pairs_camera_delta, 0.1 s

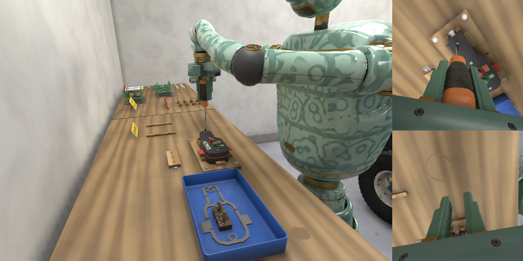R 33 -146 1019, 5 93 35, 98 -12 18, 18. L 32 -125 828, 4 94 35, 79 18 -58, 29. Base. Camera 375, -5 -93 -35

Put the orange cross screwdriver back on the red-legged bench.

R: position x=-1 y=+0 z=+0 grip=+40 | L: position x=-1 y=-3 z=-1 rotation rx=-0.2 ry=-3.3 rz=-1.3 grip=-29 | base forward=+0 left=+0 turn_left=+0.0
